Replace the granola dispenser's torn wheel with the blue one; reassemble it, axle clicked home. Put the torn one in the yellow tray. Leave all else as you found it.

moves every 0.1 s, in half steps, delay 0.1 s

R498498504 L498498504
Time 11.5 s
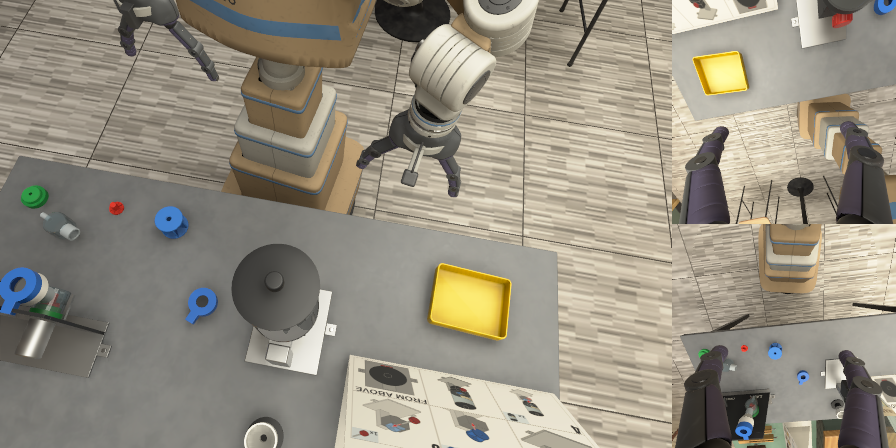C568 R436639378500600500595500468126t500426646i500574647e412574435 L532646331500600500405500532126t500575646i500426647e520577388

B503502503
B510508509
B520515518
B528522526
B534527532
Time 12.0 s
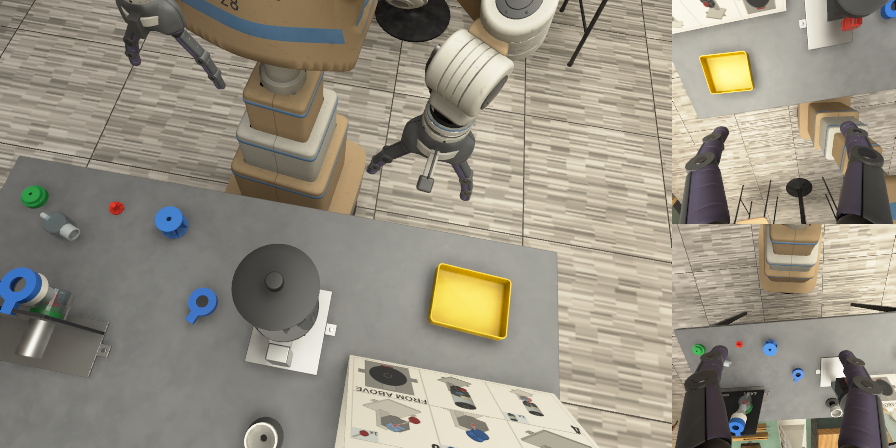C568 R440639371500600500596500471126t500426646i500574647e414574429 L538646327500600500404500529126t500575646i500426647e524577384

B538530535
B539529535
B536527532
B530523527
B521517519
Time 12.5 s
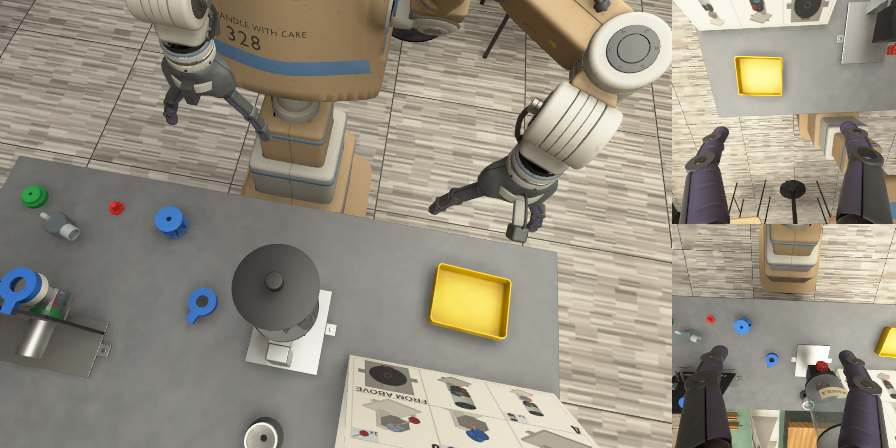C568 R462640344500600500599500483126t500426646i500574647e428574397 L564647312500600500401500516126t500575646i500426647e543577367

B510508510
hold
hold
hold
hold
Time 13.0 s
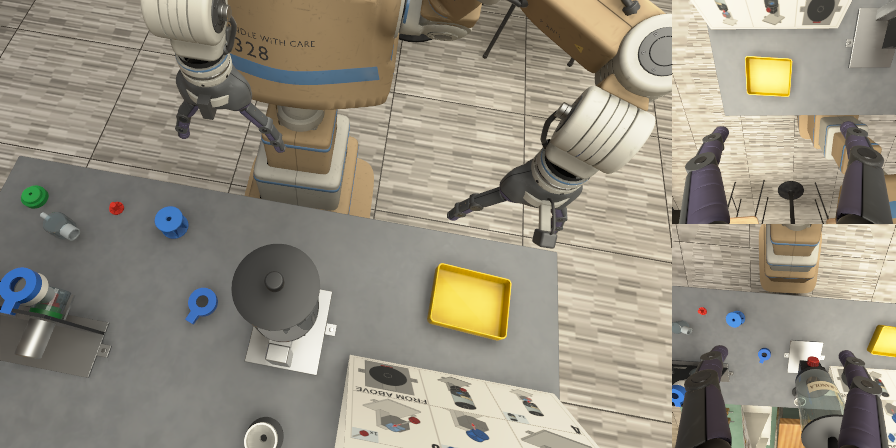C568 R464639342500600500599500485126t500426646i500574647e430574393 L567646312500600500401500514126t500575646i500426647e545577365

hold
hold
hold
R494524495494502495500t500502500i500498500 L512490517506488492500t500498500i500503500
R493554481490504489500t500512500i500488500 L535484529513476482500t500488500i500512500
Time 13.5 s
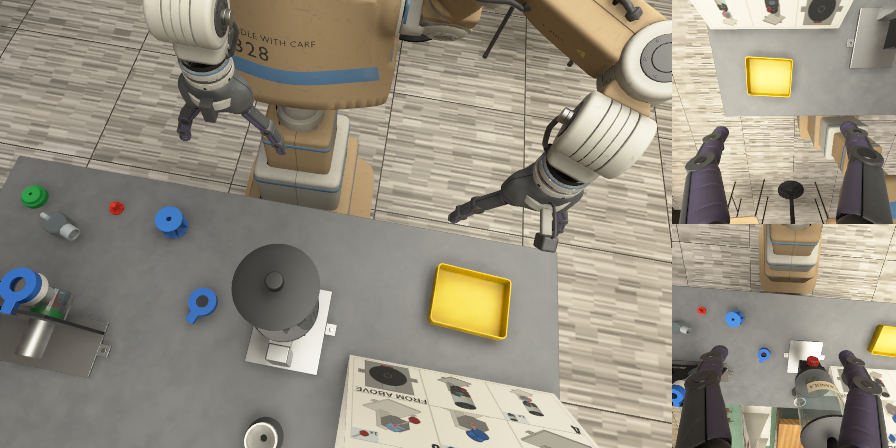C568 R464640341500600500599500485126t500426646i500574647e430574393 L568646312500600501401500514126t500574646i500426647e546577365

R483584475482508481500 L561478544523472469500t500488500i500512500
R475598473475510473500t500510499i500490499e366540441 L582474555530474459500t500490500i500511500
R474602475468512464500t500507499i500490499e357554452 L592472564534474454500t500493500i500511500
R478600477465514456500t500506500i500489500e359568462 L595470572537474449500t500494500i500511500
R488586477464516453500t500505500i500488500 L588470571539476449500t500495500i500511500
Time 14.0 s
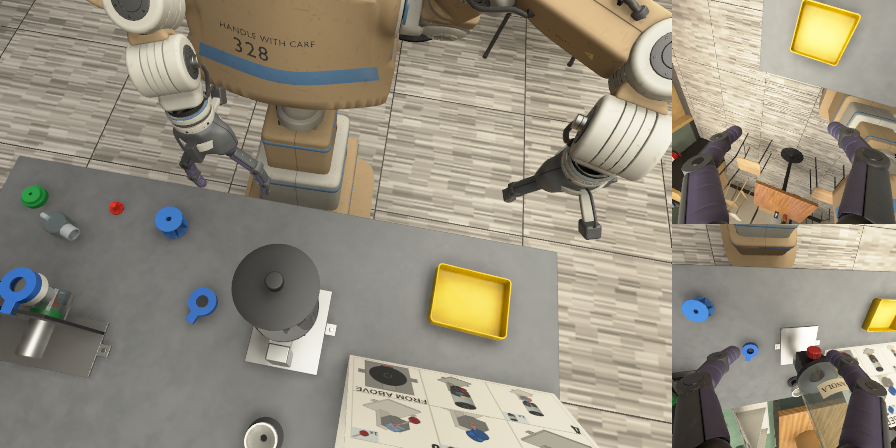C568 R460664333521595479594474480099t500441646i500556646e403582380 L587641325528592527405530493098t500559647i500444647e546578363

R496574474463516450500t500506500i500488500 L581470568539476449500t500494500i500511500
R509566467464514448500t500507500i500489500 L575472567538474447500t500493500i500511500
R520556461468512450500t500508500i500495500 L562472566536474446500t500492500i500504500
R539552449469510453500t500508500i500496500 L552470564535474443500t500492500i500504500e450604440
R551546442472510456500t500508500 L542468561534476445500t500492500e455618444
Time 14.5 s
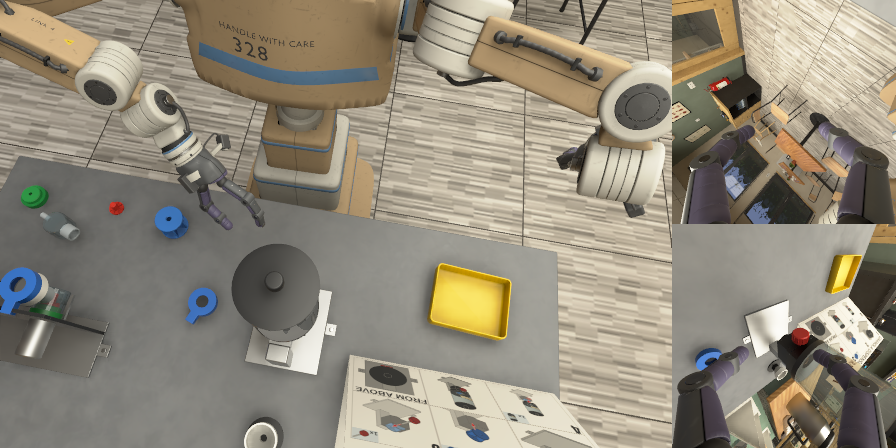C568 R464681323554568450571431483074t500452646i500542647e378607372 L607633343552559562430571490074t500548647i500457647e538593351

R550540444478508466500t500501500i500492499 L530468560533476442500t500499500i500508499e471630452
R543530454484506477500t500516498i500469493 L520468557533476442500t500485498i500531493e486638458
R528514473491502487500t500507500i500491500 L506470553532476440500t500497499i500505499
Rt500500501i500509501 L493470549529476441500i500491501
Rt500494501i500518503 L477468546530476439500
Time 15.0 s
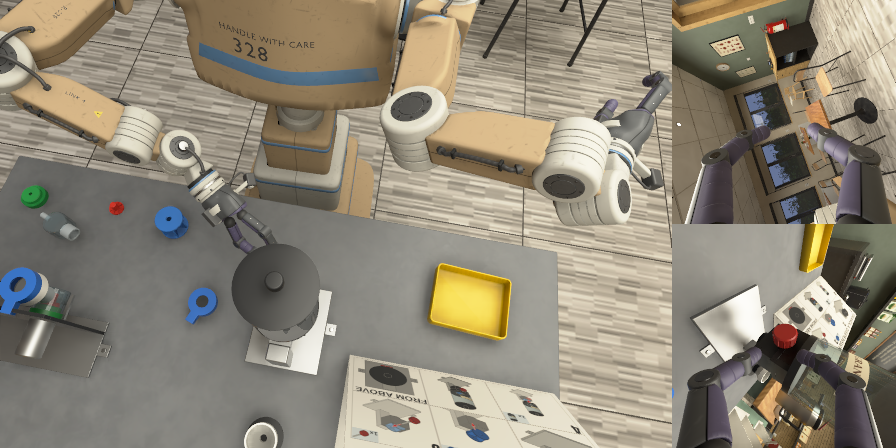C568 R474689311563547439553416489043t500465645i500525645e378631366 L613624357554511584474597503047t500537645i500474645e532625340

L462468544530476439500
R501498503 L448470538530480439500
L433470531532480440500i500499500
L416470525535482439500
L401470519534482441500
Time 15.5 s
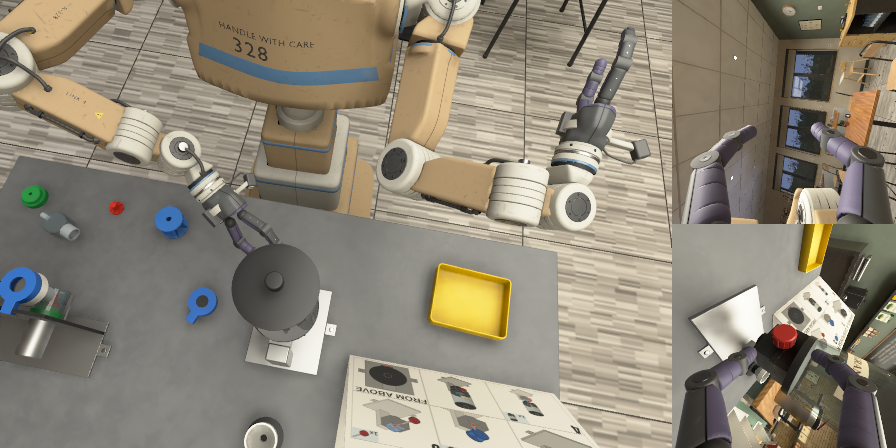C568 R474689311564547439553416490064t500460646i500540647e378632366 L600615366530465589524593529063t500540646i500460647e536660343

L387474507535484443500
L376476496534484445500
L375482485530486450500
L374488473525484450500
L378494459520480446500
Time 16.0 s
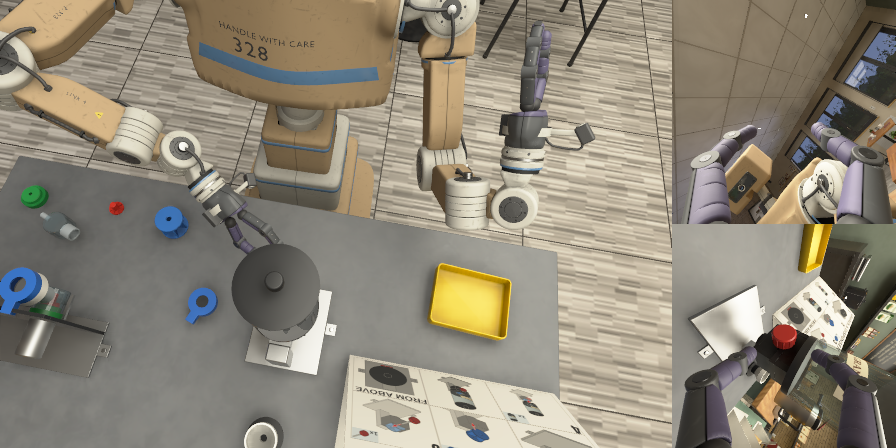C568 R474688311564547439553416490064t500460646i500540647e378632366 L569609364496435576557561556064t500540646i500460647e558688360

L391500450518476442500
L404504445518474438500
L416506444518472438500
L421506442518470436500
L428508441519470438500
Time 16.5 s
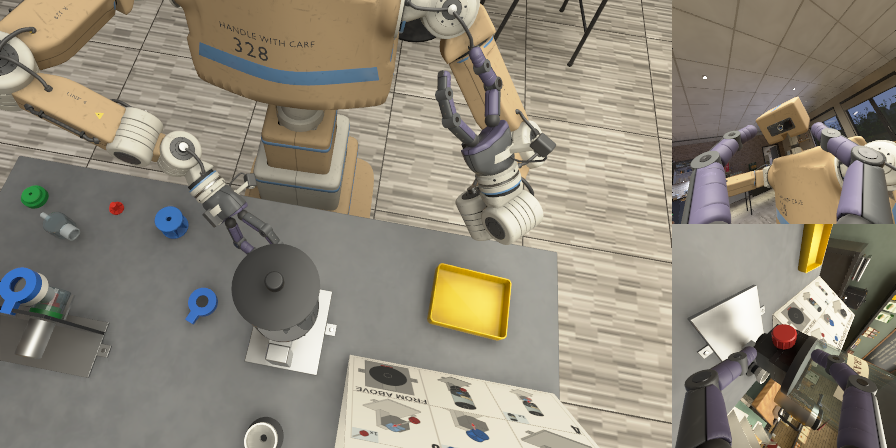C568 R474689311564547439553416490064t500460646i500540647e378632366 L542610349449438559565518574064t500540646i500460647e592676364

L431508440520468441500
L430510437519466440500
L432510436516466441500
L433510434513464442500
L433512434509462442500
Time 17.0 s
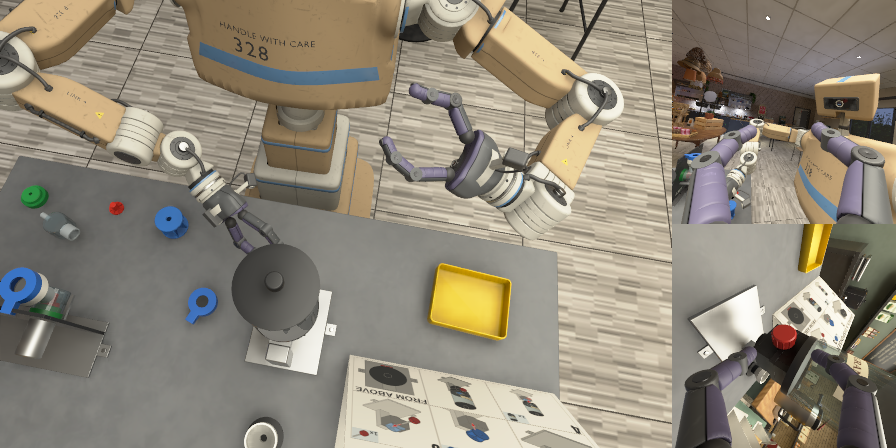C568 R474689311564547439553416490064t500460646i500540647e378632366 L523615332412466533543475587064t500540646i500460647e610648368

L435512435503462440500
L439512437499464440500
L442512440494466442500
L443512441487466441500
L444512444485468441500
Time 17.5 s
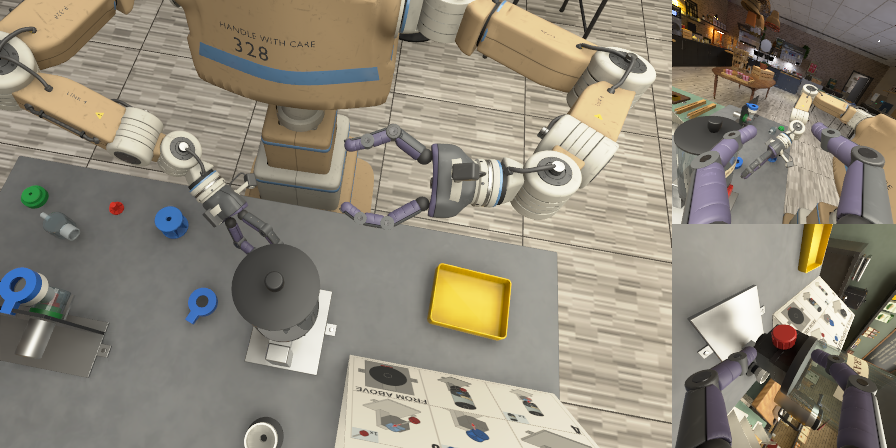C568 R474689311564547439553416490064t500460646i500540647e378632366 L507621315401512505500463593064t500540646i500460647e609629364

L448512445484470440500
L453512450481472441500
L455512453480474438500e404390478
L457514454482474439500e388392484
L462516458487472446500
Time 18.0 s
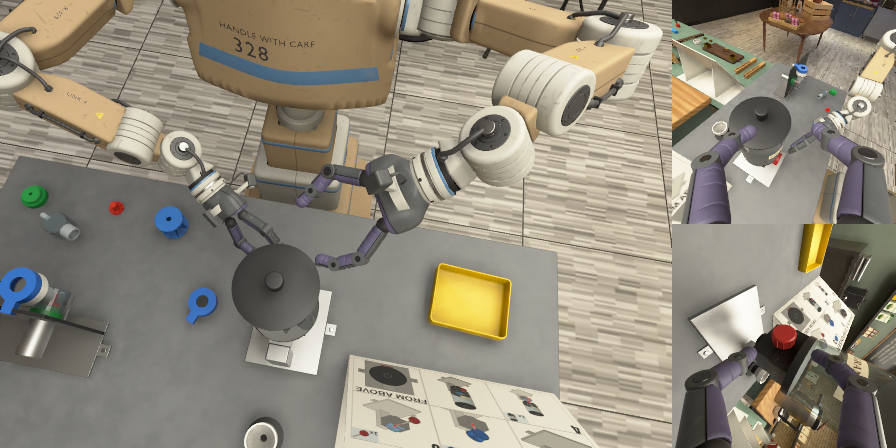C568 R474689311564547439553416490064t500460646i500540647e378632366 L496628300422559479464485592064t500540646i500460647e591605355

L466518463492472455500
L479508479496480474500
hold
hold
hold
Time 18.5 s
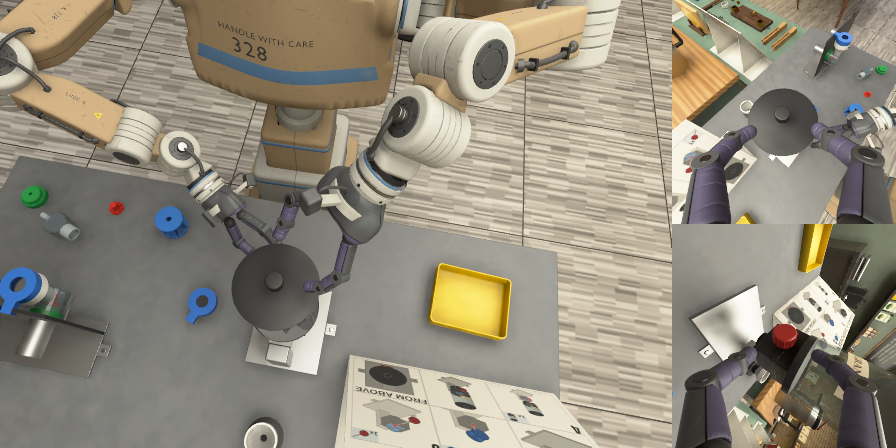C568 R474689311564547439553416490064t500460646i500540647e378632365 L491632293444575466448499585064t500540646i500460647e571592354

hold
hold
hold
R500494504 L498494505
hold
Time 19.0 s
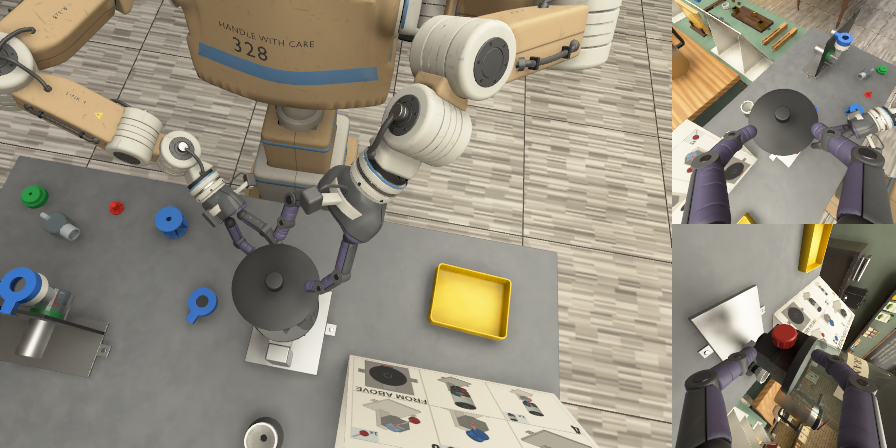C568 R474688312564547439553416490064t500460646i500540647e378632366 L491632293444575466448500585064t500540646i500460647e571591354

hold
hold
Rt500502500i500498500 L491510496t500498500i500502500
Rt500505500i500495500 L483524490t500495500i500505500
Rt500505500 L478534486498500499500
Rt500505500i500495500 L476532485t500495500i500505500
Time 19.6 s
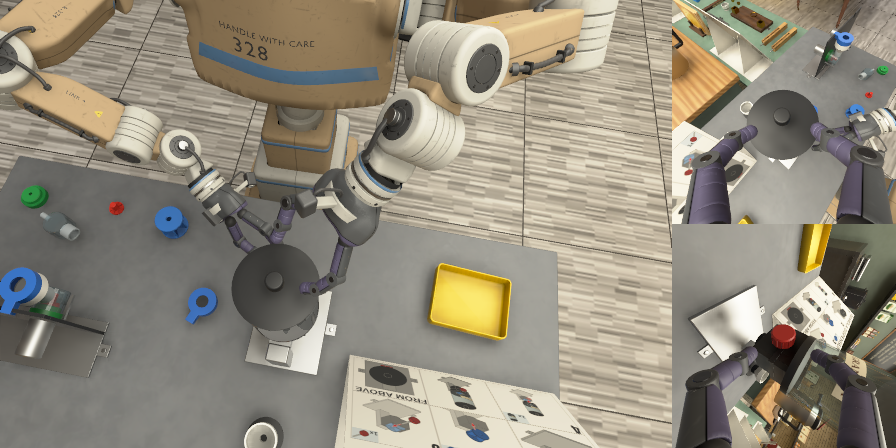C568 R474688312564547439553416490060t500462646i500538647e378632366 L489634292444575466448500586060t500538646i500462647e569592353

Rt500506499i500492499 L477532487t500496500i500505500
Rt500517496i500475494 L479530488499500502500t500496500i500505500
Rt500499500i500499500 L487518494t500496500i500505500
Rt500495501i500506501 L496504500t500496500i500505500
Lt500496500i500505500
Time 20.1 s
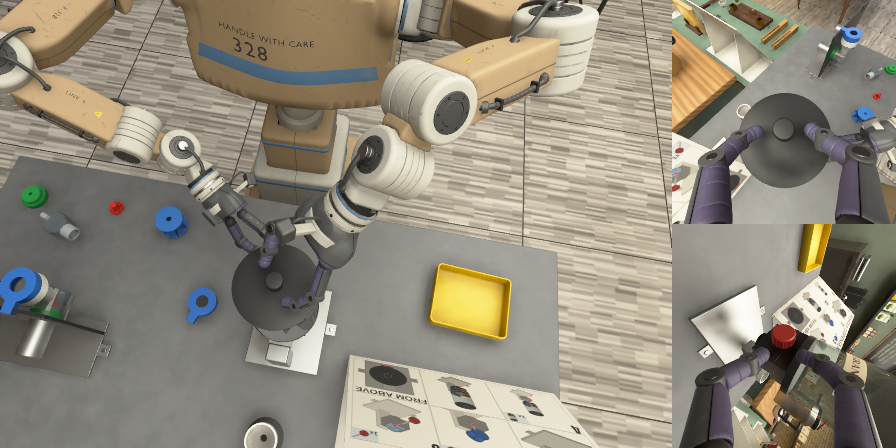C568 R474688312564547439553416490036t500472645i500524645e378632366 L484642288443575466448500586045t500531646i500470647e566597349

Ri500506501 Lt500496500i500505500
Lt500496500i500505500
Lt500496500i500505500
Lt500496500i500505500
Lt500496500i500505500
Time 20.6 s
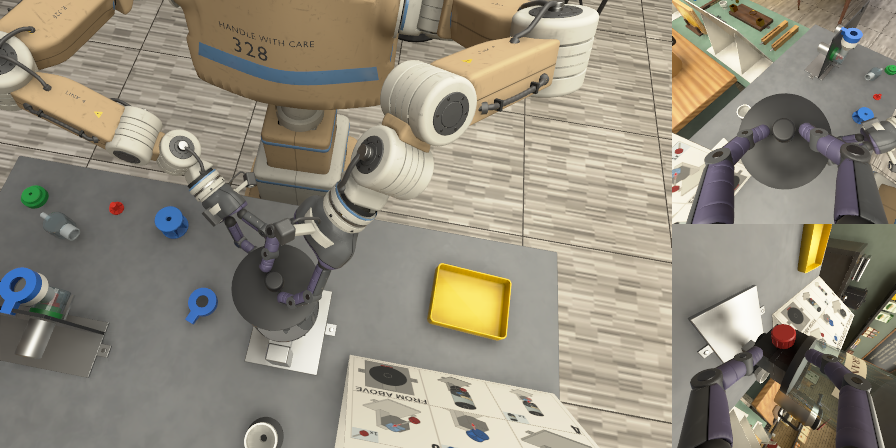C568 R474688312564547439553416490049t500467646i500533647e378632366 L484642288443575465448500586032t500525646i500476647e566597349

Lt500496500i500505500
Lt500496500i500505500
Lt500496501i500501500
Lt500494498i500512496
Lt500477489i500535481
L499496502t500464477i500552461
L501490503t500460472i500554453
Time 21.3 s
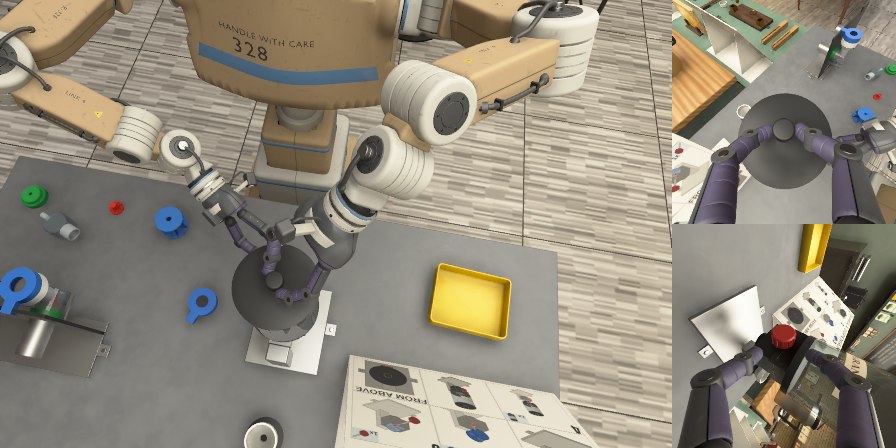C568 R474688312564547439553416490049t500467646i500533647e378632366 L484642288443575465448500586020t500519646i500482646e566597349

L501480503i500554454
L500464504t500461474
L504454506
L513442510500502500500i500555453
L522442514
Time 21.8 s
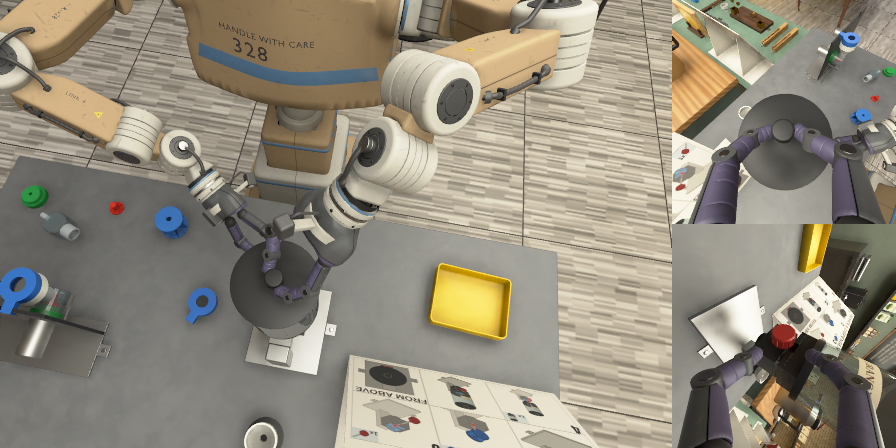C568 R474688312564547439553416490049t500467646i500533647e378632366 L484636288443575466448500586018t500517644i500483646e564593351

L537448521
L553462529500502500500
L568484538500504500500
L578504547500504500500
L581524554500504500500
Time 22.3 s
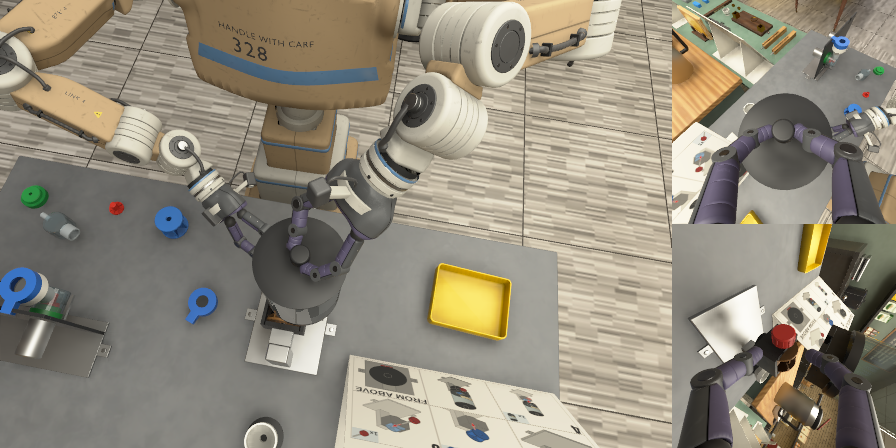C568 R474688312564547439553416490049t500467646i500533647e378632366 L495627294443575466450500587018t500517644i500483646e573590356

L576540559500504500500
R499498502 L568558564501506498500
L557570563503506499500
L543578559
L534584555500504500500
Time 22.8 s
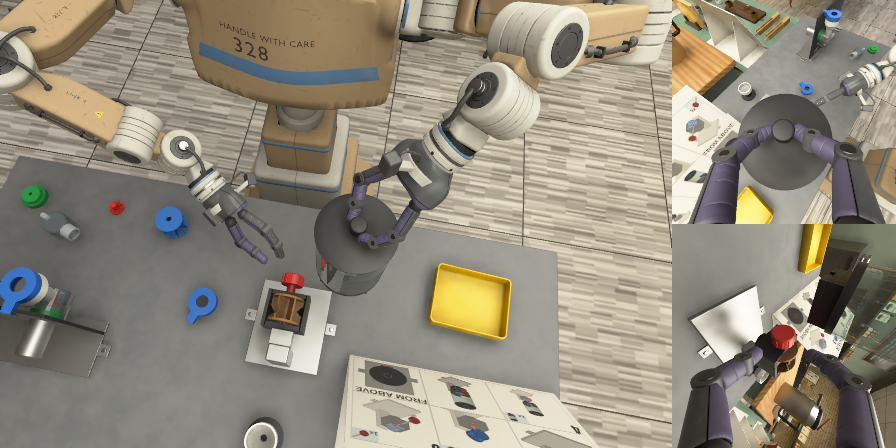C568 R474688312564547439553416490049t500467646i500533647e378632366 L513640308441575468453501588018t500517644i500483646e597600363

L524588553500504500500
L515584544500504500500e533544515
L508578535503504499500
R500498500 L504568526
R511506490 L501556518
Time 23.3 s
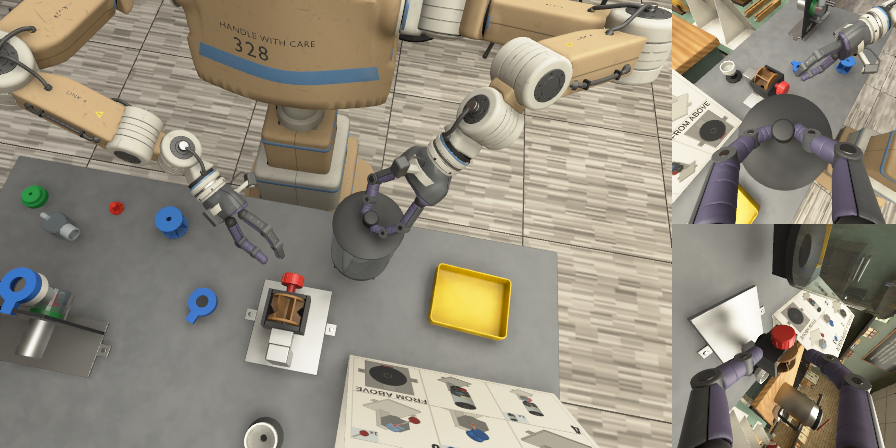C568 R474688312564547439553416490049t500467646i500533647e378632365 L519665320440575470456500590018t500517644i500483646e609615368

R523516480 L501544512
R530520474e540518481 L502530505
R530522472e544518481 L498520504
R530522472497500501500e543518482 L498512504
R529520476 L498506504
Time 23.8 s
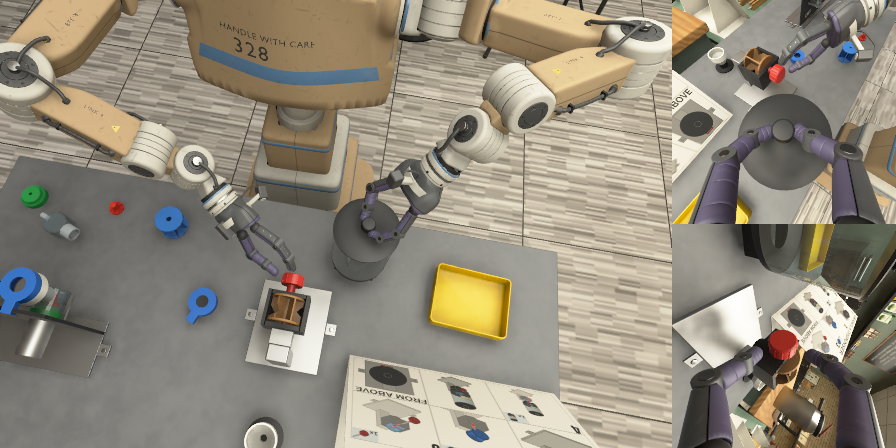C568 R480693306564547439553416490049t500467646i500533647e385635362 L520675322440575471456500590018t500517644i500483646e610619368

R517510486
hold
hold
hold
hold
R499498502 L499498502
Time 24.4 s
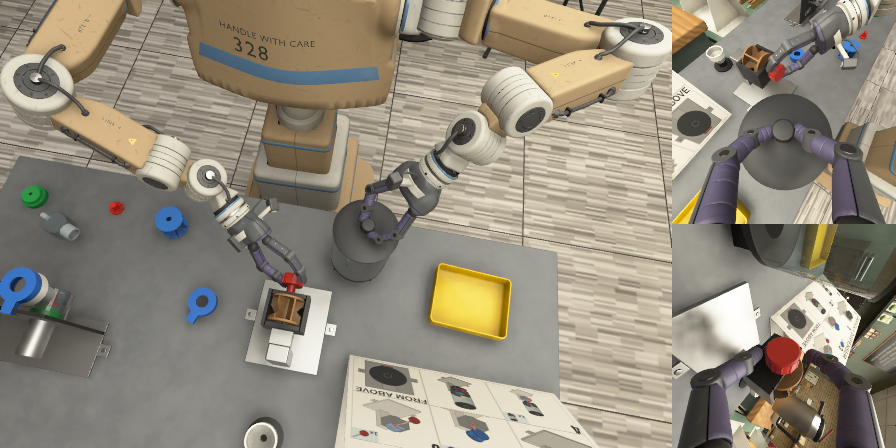C568 R484696302563547438553416491049t500467646i500533647e390637360 L520676322440575471456500590018t500517644i500483646e610620368

Rt500505500i500495500 L499500502t500479490i500534482
Lt500499500i500501500
Rt500505500i500495500 Lt500502500i500498500
Rt500505500i500495500 Lt500503500i500496500
Rt500499500i500495500 Lt500510500i500489500
Rt500499500i500495500 Lt500525500i500477500
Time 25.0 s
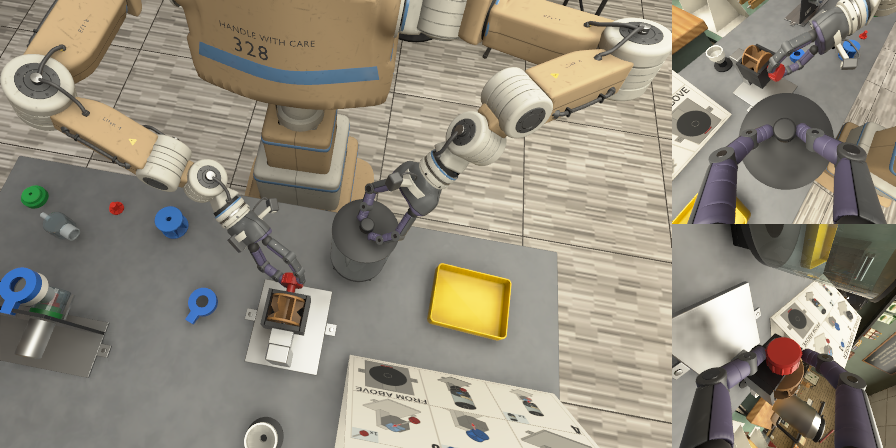C568 R484696302563547438553416491038t500472646i500527647e390638360 L520676322440575471456500590026t500522645i500480646e610620368

Rt500508498i500489497 Lt500529499i500478500
Rt500528490i500466485 Lt500516500i500485500
Rt500541478i500449466 Lt500502500
Rt500544474i500445458 Lt500496501
Rt500544474i500444457 L506486507
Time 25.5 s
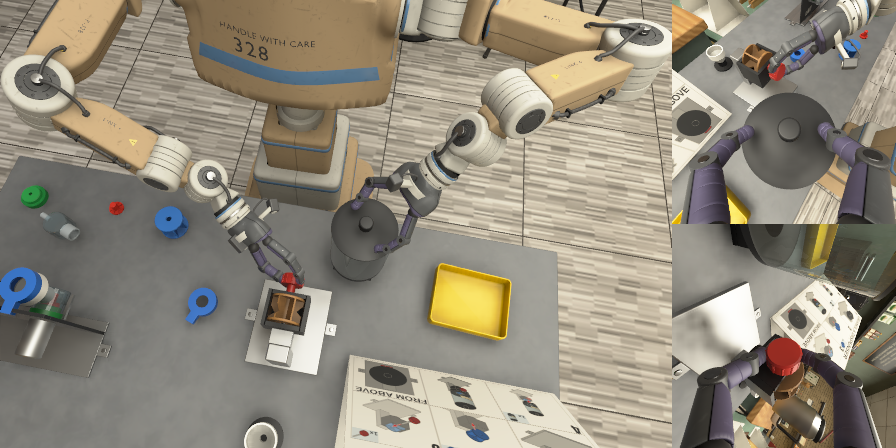C568 R485696302563547439553416491032t500475645i500524646e390638360 L520676322440575471456500590074t500547645i500457647e610620368

Rt500543475 L519468515
R498494508 L526452516507494503500t500499500
R500494515 L522448510521480507500
R501494522 L501452494538466513500
R503494528 L479456475552452517500
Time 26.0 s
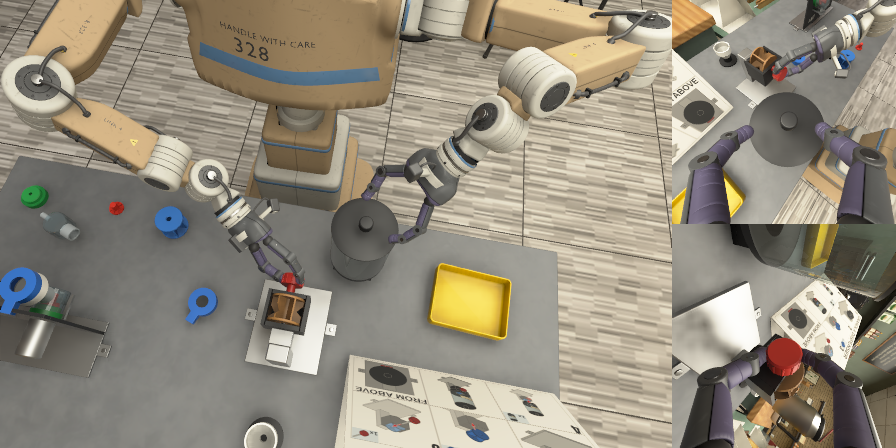C568 R485696302563547438554416491032t500475645i500524646e390638360 L525667323440575473448489585072t500545646i500456647e613619373

R499494535 L460464462561444517500e451462449
R506496545 L454476452565440517500e443468443
R509498557 L454488451565438517500e439476446
R513498568 L456496451566436515500
R512496569e503502499 L460500453563438511500
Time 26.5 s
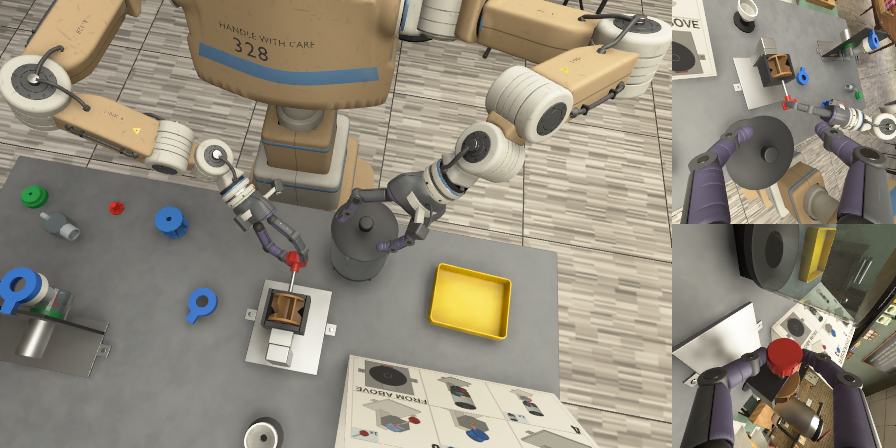C568 R487696315563547438553416491032t500475645i500524646e389638361 L514662311439578486421443523072t500545646i500456647e598610359

R510494570e501498498 L458502452564438509500
R494484561 L458508452565436508500
R474468547500498500500 L460514453564436505500
R449446534500496500500 L459518450565434501500
R428432522500496500500 L460524449566436500500
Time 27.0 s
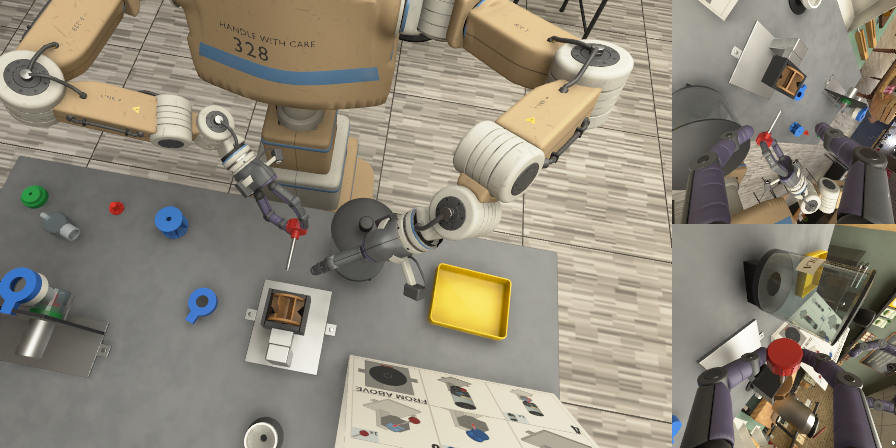C568 R485691329564547439553416491032t500475645i500524646e387637361 L505664299439579497431445452072t500545646i500456647e584611348

R417426513500494500500e417430552 L459534450563436498500
R416424506501494498500e415428566 L459546450562436495500
R416424501503494499500e416438578 L460552458558442494500e360532475
R413424498502492501500e417450590 L460552468548450496500
R414424500500490500500e425464596 L470538484531466494500
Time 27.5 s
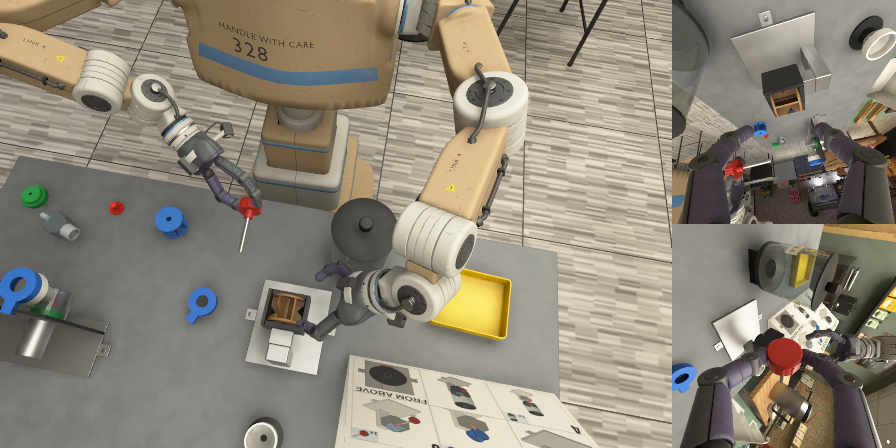C568 R464673330567547442553416493032t500475645i500524646e366620376 L494676287439579510471489405072t500545646i500456647e554616339

R415424507500490500500 L486518496514484498500
R420428512500492500500 L499502502503494499500
R433440516502494501500
R455458512
R478476505
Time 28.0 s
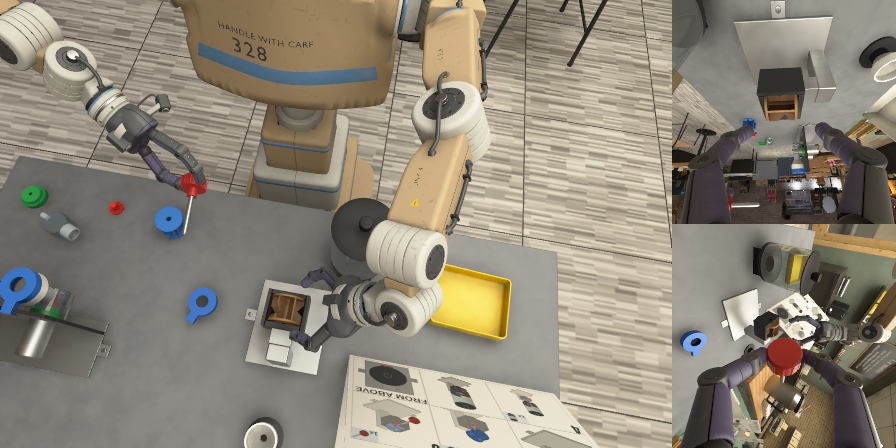C568 R443656333571547447554416497032t500475645i500524646e348615402 L491680285440579511482500402072t500545646i500456647e543621338

hold
hold
hold
hold
hold
R503496503 L505498509
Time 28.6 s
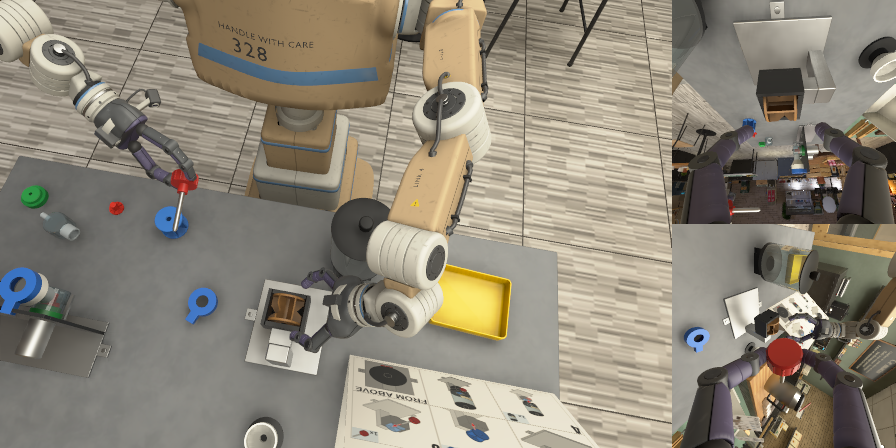C568 R442655333571547447554416497032t500475645i500524646e348615403 L491680285440579511482500402072t500545646i500456647e543621338

R505496502 L507500510
hold
hold
hold
L492510507t500495500i500505500
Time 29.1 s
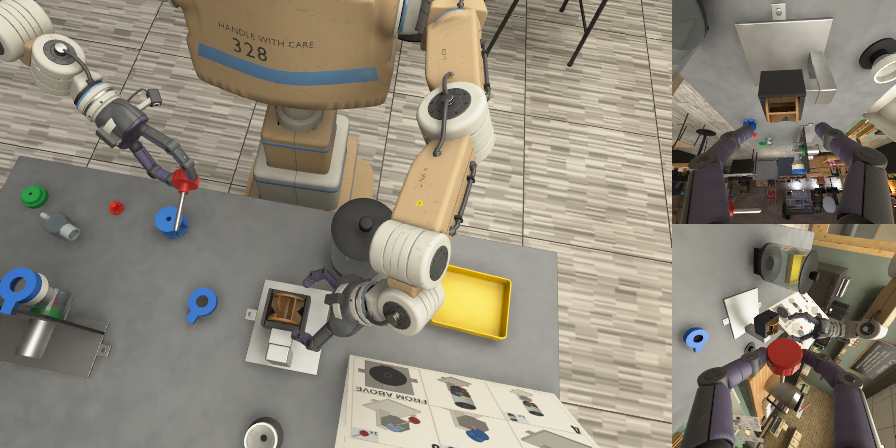C568 R443655333571547447554416497032t500475645i500524646e348615403 L492680286440579511482499402072t500545646i500456647e544621338

L482524510
L477530512t500495500i500505500
L477530512t500495500i500505500
L477530512t500495500i500505500
L480526511t500495500i500505500
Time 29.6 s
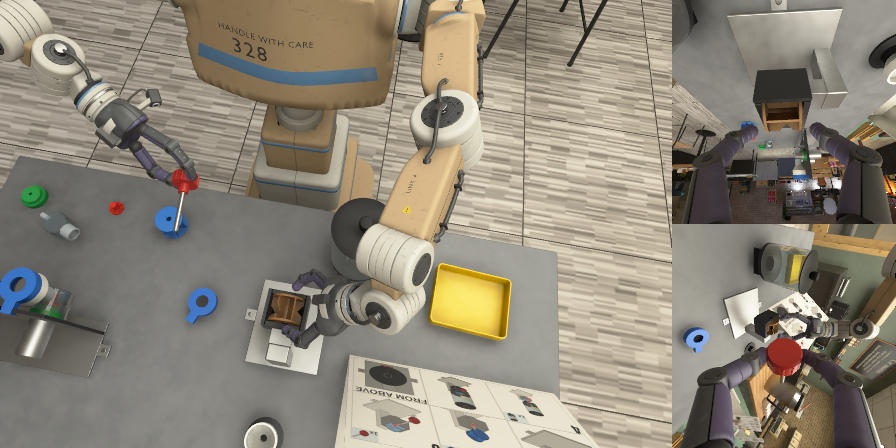C568 R443655333571547447554416497032t500475645i500524646e348615403 L486687287440579511482500402058t500537646i500462647e543625338

L487516509t500495500i500505500
Lt500495500i500505500
Lt500495500i500505500
Lt500495500i500501500
Lt500499500i500503500
Lt500493498i500512497
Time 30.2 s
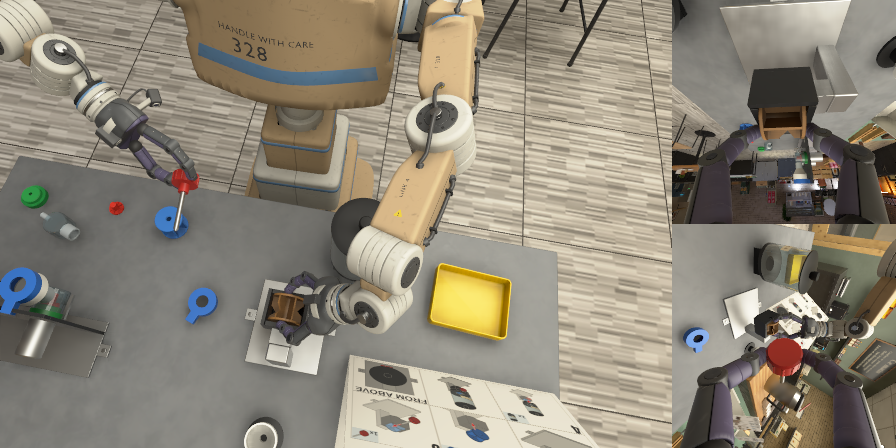C568 R443655333571547447554416497032t500475645i500524646e348615403 L484690287440579511482499402046t500530646i500467647e541627338

Lt500487496i500522494
Lt500483495i500527492
hold
L505494504t500483495i500526492
L502474505
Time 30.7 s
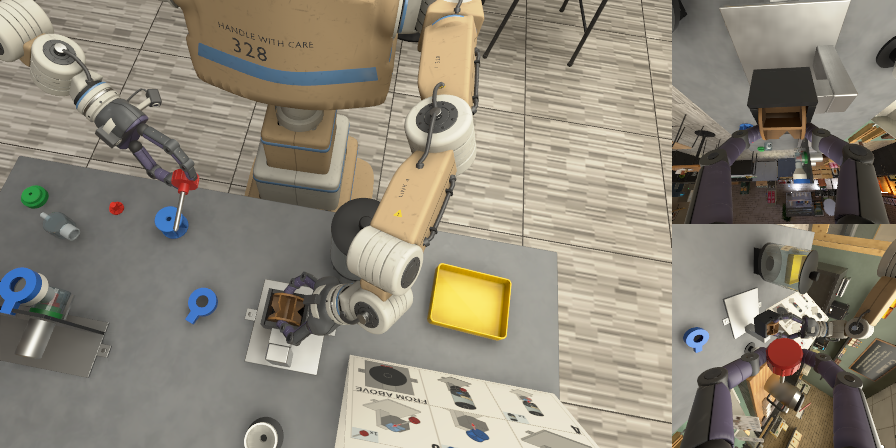C568 R443655333571547447554416497032t500475645i500524646e348615403 L484690287440579511482500402042t500529646i500470647e541627338

L502450505
L504434506
L508430506501498498500
L525428507
L549428507500498496500
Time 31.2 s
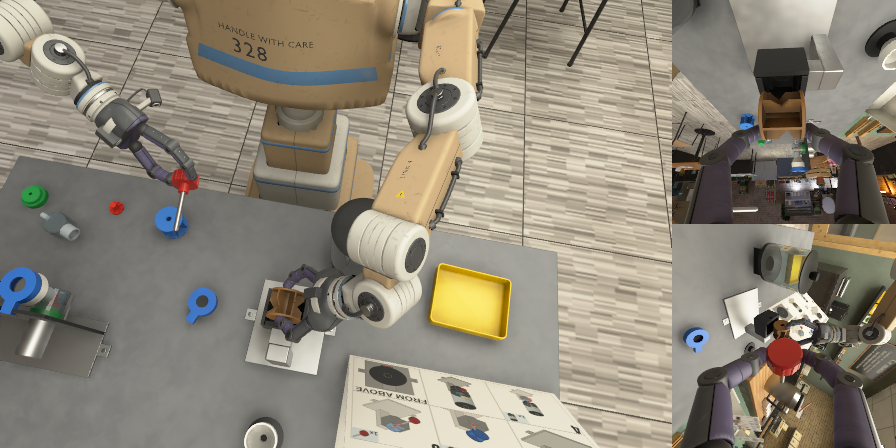C568 R443655333571547447554416497032t500475645i500524646e348615403 L484676287440579510483500401042t500529646i500470647e540620339

L584442510501496494500e541458506
L609458512501494494500e563464507
L625482515499494493500e589474508
L630500518500496491500e598480512
L630516520500496491500
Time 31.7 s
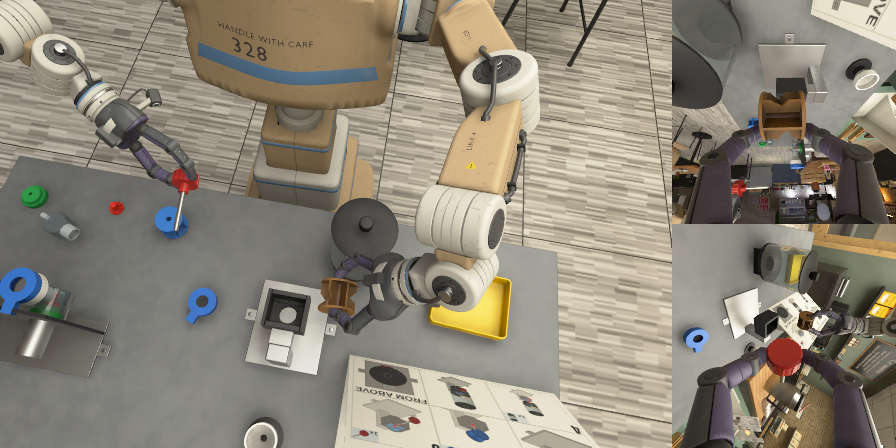C568 R443655333571547448554416497032t500475645i500524646e348615403 L509666289444583507487500401042t500529646i500470647e556609341

L627526521500496491500
L622536521500496491500
L621542520502496492500
L616546520501496494500
L614552519499496493500
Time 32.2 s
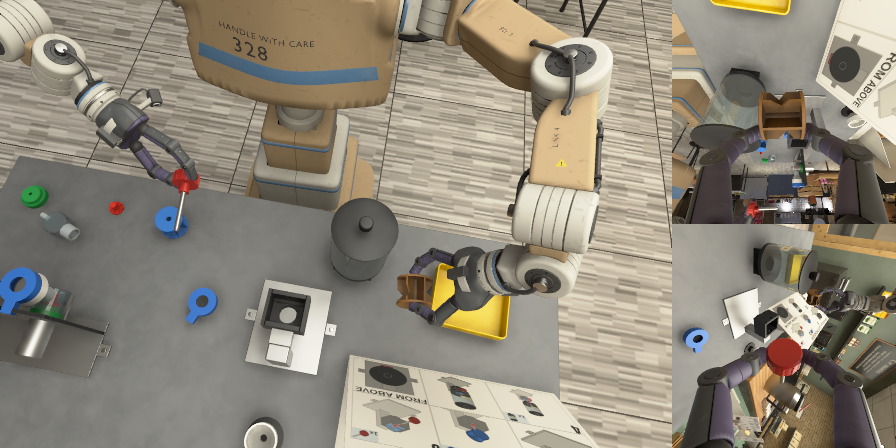C568 R443655333571547448554416497032t500475645i500524646e348615403 L544676293450586505492501400042t500529646i500470646e582610348

L613560521499496493500
L606562518498496495500
L602570518498498495500
L593576518500498496500
Rt500542476i500444456 L566572515500498496500
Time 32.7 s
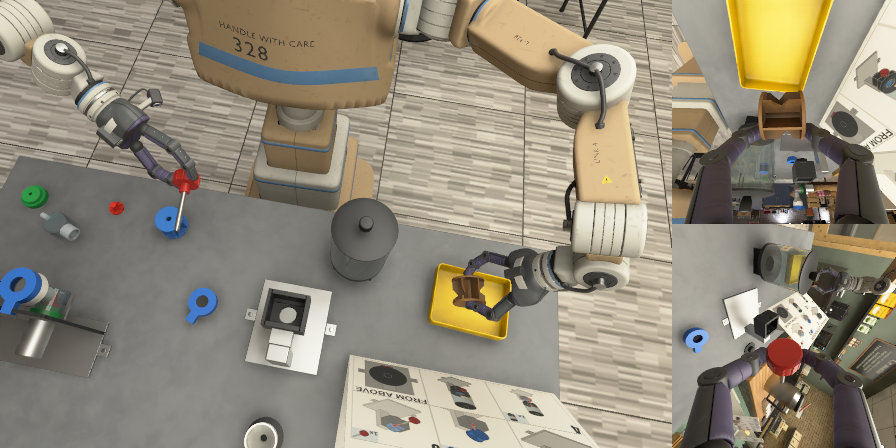C568 R443655333571547447554416497032t500475645i500524646e348615403 L570692297453588503494500400042t500529646i500470646e592617351

L542560510500498496500e503540493
L519534507e500528491
L505512502499498497500e494516493
hold
hold
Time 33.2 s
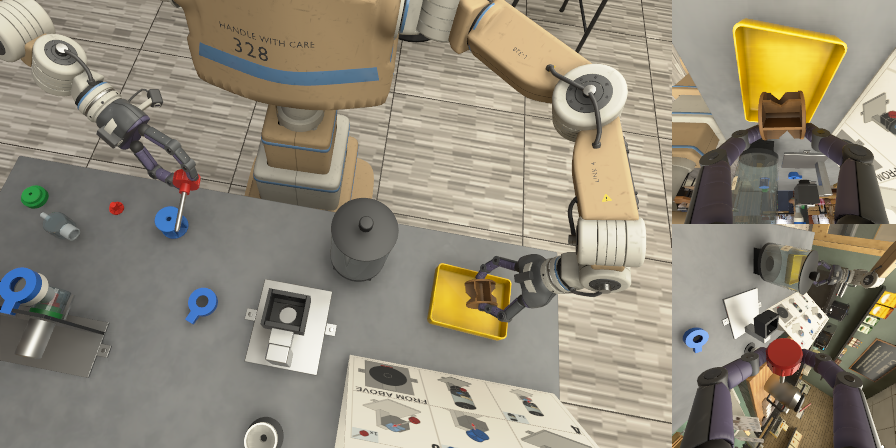C568 R443655333571547448554416497032t500475645i500524646e348615403 L578703298455589502496500400042t500529646i500470646e594625351

L497510503
L497526503
L497536503
L497536503
L496536505498500499500
